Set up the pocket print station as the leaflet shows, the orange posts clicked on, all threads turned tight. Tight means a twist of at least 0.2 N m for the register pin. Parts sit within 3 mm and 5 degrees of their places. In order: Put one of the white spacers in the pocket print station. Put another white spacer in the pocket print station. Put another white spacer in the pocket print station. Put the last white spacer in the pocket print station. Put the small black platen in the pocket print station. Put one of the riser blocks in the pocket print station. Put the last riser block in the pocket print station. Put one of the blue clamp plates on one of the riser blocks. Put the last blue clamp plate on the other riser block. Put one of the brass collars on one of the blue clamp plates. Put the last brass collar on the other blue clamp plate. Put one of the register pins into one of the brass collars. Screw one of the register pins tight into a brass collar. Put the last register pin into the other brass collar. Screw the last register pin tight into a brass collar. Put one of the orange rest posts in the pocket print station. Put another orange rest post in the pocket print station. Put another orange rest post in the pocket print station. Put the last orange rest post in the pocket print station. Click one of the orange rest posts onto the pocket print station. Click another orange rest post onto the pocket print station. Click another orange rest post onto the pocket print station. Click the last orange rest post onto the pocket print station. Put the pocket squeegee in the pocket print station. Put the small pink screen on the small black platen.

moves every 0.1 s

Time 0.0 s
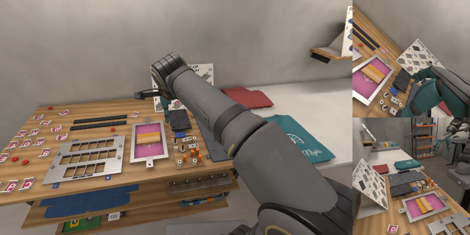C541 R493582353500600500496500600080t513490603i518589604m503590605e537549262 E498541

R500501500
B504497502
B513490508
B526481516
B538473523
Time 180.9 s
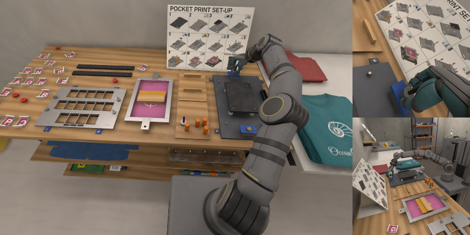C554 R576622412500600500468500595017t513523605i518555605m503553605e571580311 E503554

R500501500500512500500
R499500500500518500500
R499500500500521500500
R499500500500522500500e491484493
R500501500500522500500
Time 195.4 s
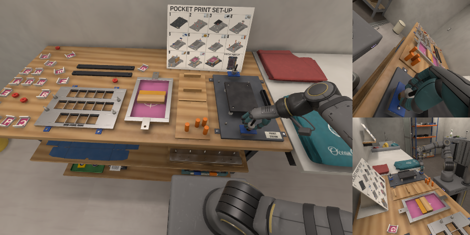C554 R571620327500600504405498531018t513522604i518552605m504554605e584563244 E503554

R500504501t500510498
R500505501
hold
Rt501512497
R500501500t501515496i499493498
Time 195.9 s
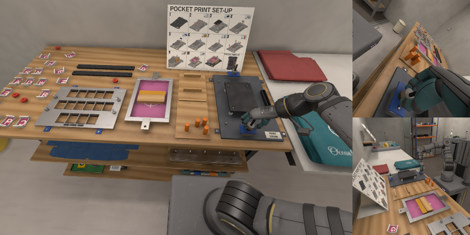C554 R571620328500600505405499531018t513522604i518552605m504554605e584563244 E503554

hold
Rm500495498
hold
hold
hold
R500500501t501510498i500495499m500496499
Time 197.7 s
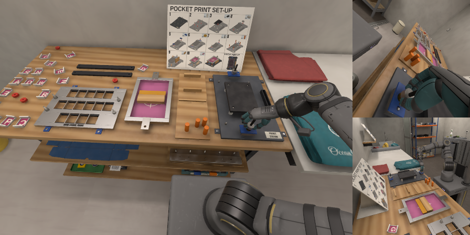C554 R571620327499600505405497531018t513523605i517553605m503554605e584564244 E503554

R500506500
R500508500t500511497m501495498
R500501500t500512497i500493499
Rt500513496i500493498m501494498
hold
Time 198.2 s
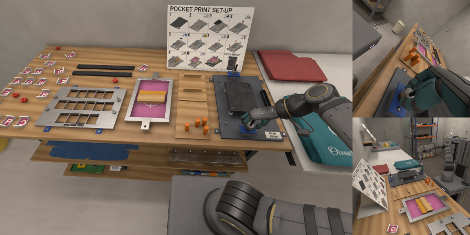C554 R571620327498600506405497531018t513523604i518552606m504554605e584564243 E503554

hold
hold
hold
R500500500t500510498i500495499m500495498
R500499500
hold
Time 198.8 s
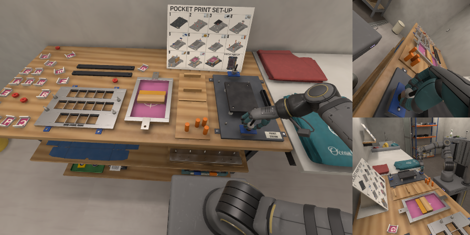C554 R571620327498600505405497531018t513522604i518553606m503554605e584564243 E503554

hold
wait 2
R501502501
R501504501499500502500
R501507501
R500508501
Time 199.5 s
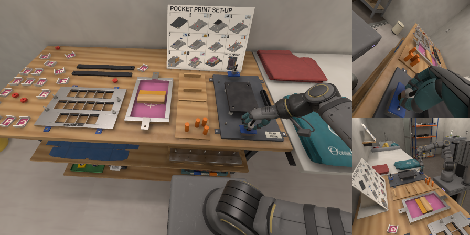C554 R571620327497600505405496531018t513522605i518552606m503554605e585564244 E503554

R500508500500500501500t501511497i499494498
R500500500500500500500t501513496i499493498m500494498
hold
hold
hold
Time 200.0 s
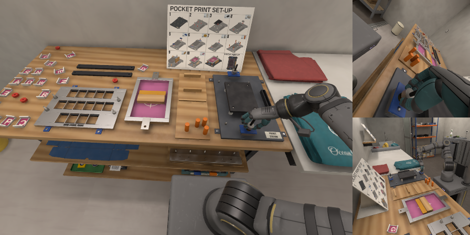C554 R571620327497600505405495531018t513523604i518552606m503554605e585564244 E503554

hold
hold
R501500500500500501500t501510498i500494498m501495498
hold
R500500500
R500500500t500511497i499495498
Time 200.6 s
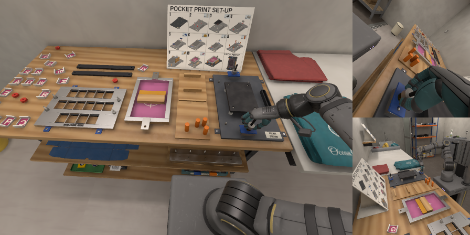C554 R571620327496600505405494531018t514522605i518552606m504554605e585564244 E503554

hold
hold
hold
R499502500501500498500
R499502500502500497500
R499504500
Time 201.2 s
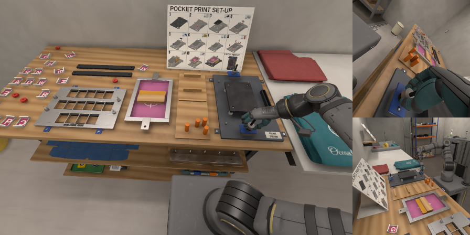C554 R571620327497600506405495531018t514523604i517553605m504554605e585564243 E503554

R499505501502500498500
R499507501
R500507500
R500501500t500512497i500494499
Rt500513496i500493498
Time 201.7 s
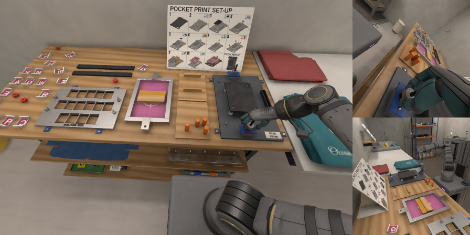C554 R571621327499600507405497531018t513523604i517552605m504554605e585564243 E503554

Rm500495498
hold
Rm500494498
hold
Rt500511497i499495498m500495498
Rt500510498i499495499
R500500501
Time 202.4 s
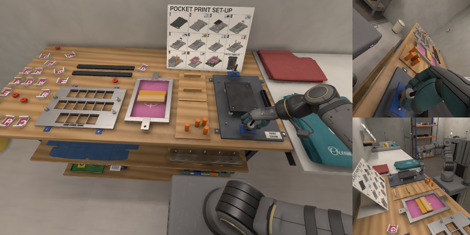C554 R571621327499600507405497531018t513523604i517552605m503554605e584564243 E503554

Ri500495499m501495499
hold
R500500500
hold
hold
hold
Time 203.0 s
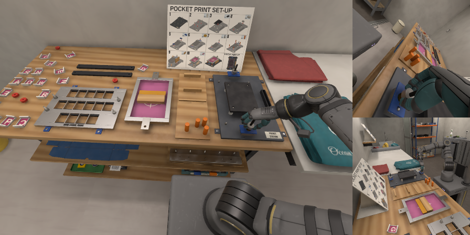C554 R571620327499600507405497531018t513522604i518552606m504554606e584564243 E503554

hold
R501501499501500501500
R501501498
R501503498
R500504499
R500506500
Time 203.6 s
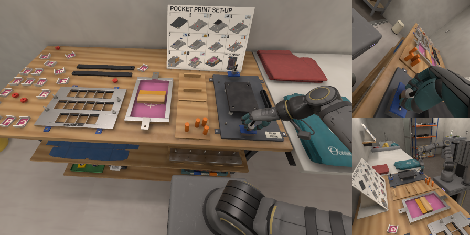C554 R571621327498600508405495531018t513522604i518552606m504554606e585565242 E503554

R500506500
hold
hold
Rt501513496i500494498m500494497
R500501500t501514496i499493498
Rt501515496
hold
Ri500493498
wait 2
R500501500500510500500t501510497i500495498m500495498
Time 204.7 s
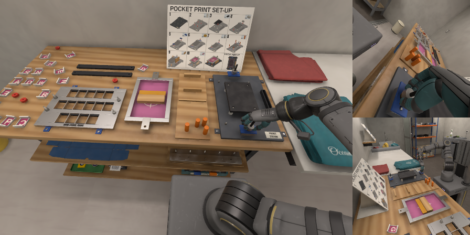C554 R571621327498600508405495531018t513523604i518552606m503554605e585565242 E503554

R499501501500520500500
R499501501500529500500
R499501501500531500500i499495499
R499501501500524500500
hold
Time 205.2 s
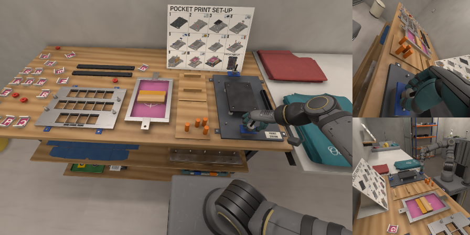C554 R571621327501600508420496560018t513523604i518552606m503555605e577562235 E503554

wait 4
Rt500505499i500498499m500497499
Rt500501500i500499500m500499500
Rt500499500i500501500m500501500
Rt500499500i500502500m500502500
Rt500498500i500503500m500503500
R500502500
hold
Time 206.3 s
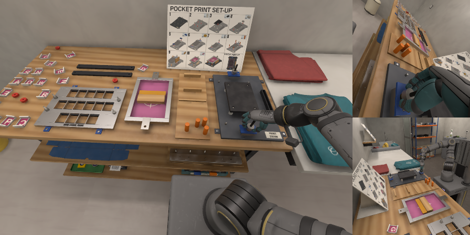C554 R571621327501600508422496562024t513520604i518556606m503558605e576561234 E503554

Ri500503500
R501501501498500500500t500501500
R502500503494500501500m501500500
R496500500492500501500
R485501495
R484501487
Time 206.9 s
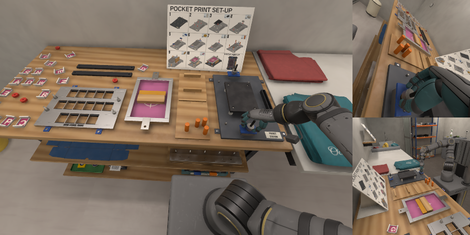C554 R570621327500600502422499563026t513520604i518558606m504558605e575560237 E503554

R495501482498500500500
R513501492
R530501515
R529501532
R515502537
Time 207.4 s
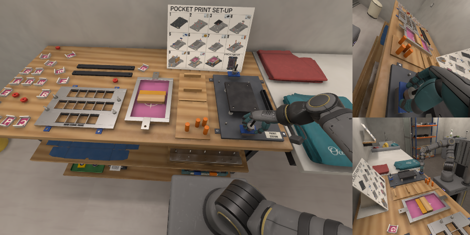C554 R573621327499600500422499562028t513520604i518561606m504562606e576559239 E503554

R494502520i499497499m499495498
R472502491m500499499
R471501470
R487501464
R507501481t506506500
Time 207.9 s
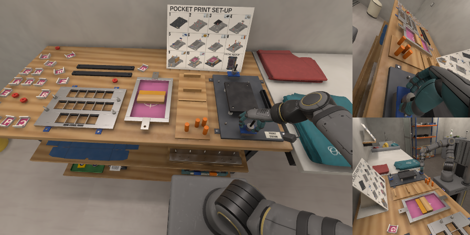C554 R568621325500600501422500563028t511518605i517558605m504558605e574559236 E503554

R529502511e512501514
R529502531t501501500
R515502537
R494502519m499496500
R472501490
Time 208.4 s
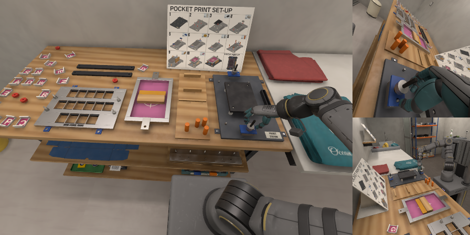C554 R574621332500600500422500562025t513521605i518559605m504559605e578559243 E503554

R471501470
R487501464
R507501482t505506500
R529501511
R529501531
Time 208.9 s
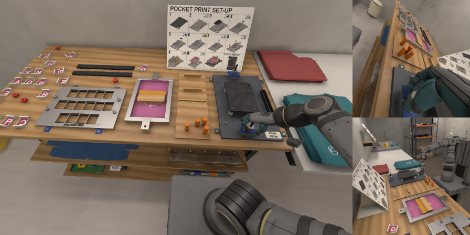C554 R571621324500600501422500562026t513521605i517558605m503561606e574560236 E503554

R515502537m500497499
R493502519
R472502490t500499500
R471501470
R487501464
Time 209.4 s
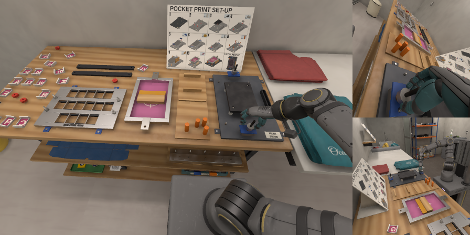C554 R571621330500600500422500563028t508517605i517558605m503558605e575558239 E503554

R507501482t506506499
R529502511t502504499e512501514
R529502531t500501500
R515502537
R494502519
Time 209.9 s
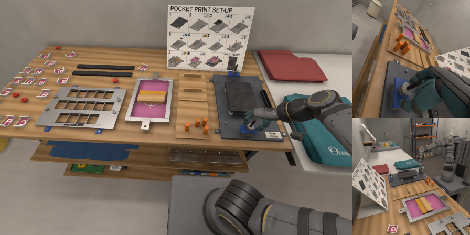C554 R575621330500600500422499562027t513520604i518561606m503559605e577559242 E503554

R472501490
R471501470
R487501464
R507501482t506506499
R529502511
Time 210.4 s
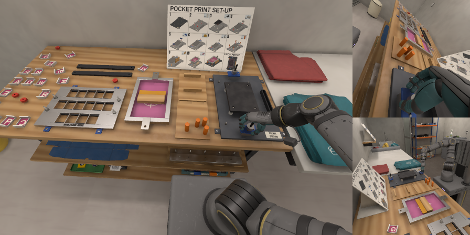C554 R569621323500600501422500563026t512519605i517558605m503558605e573560235 E503554

R529502531t501501500
R515502537
R494502519
R472501490
R471501470
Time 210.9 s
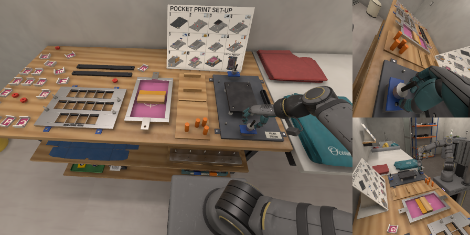C554 R572622331500600500422500562026t512520605i517558605m503558605e576558243 E503554

R487501464
R507501482t505506499
R529502511e512501514
R529502531t500501500
R515502537
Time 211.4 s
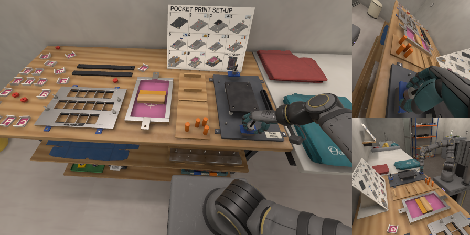C555 R573620324500600500422499563028t513521604i518561606m504562606e575558236 E503554

R494502519
R472501490
R471501470
R487501464
R507501482t506506500
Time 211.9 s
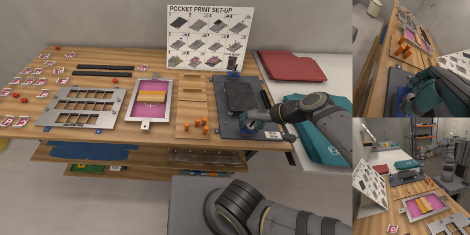C554 R568622325500600501422500563028t511518605i517558605m503558605e573559236 E503554

R528501511
R529502531t501501500
R515502537
R494502519
R472501490
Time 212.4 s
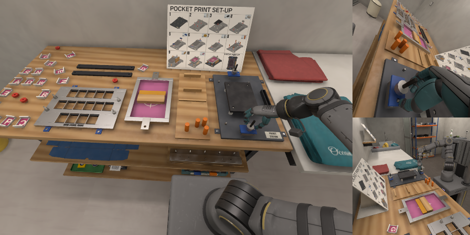C554 R574622332500600500422500562025t513521605i518559605m503558605e577558244 E503554

R471501470
R487501464
R508501482t505506499
R529502511e513501514
R529502531e519497534
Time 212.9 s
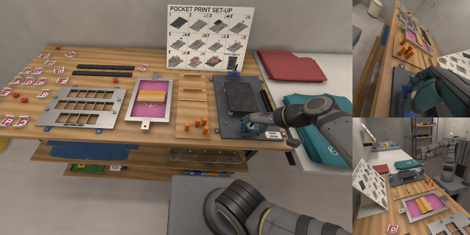C554 R571622324500600501422500562026t513521604i517558605m504561606e573559236 E503554

R514502537
R501502529
hold
R495501508
hold
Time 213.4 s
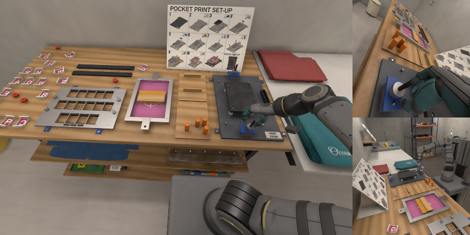C554 R573622334500600500422500563024t513521604i517558605m503558605e577558246 E503554

hold
hold
hold
R496500488
R492500477
R482500472
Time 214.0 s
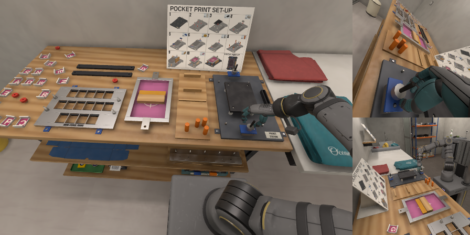C554 R572622331500600501422500563024t513521604i517558605m503558605e576558243 E503554

R476501474
R484501476
R501501481t503504500
R523501502t501502500
R533501524
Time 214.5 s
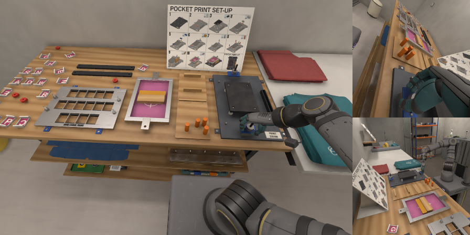C554 R569621323500600501422500563024t513521604i517558605m503558605e573559235 E503554

R522502536
R505502532500501500500
R482502505
R468501479
R478501465
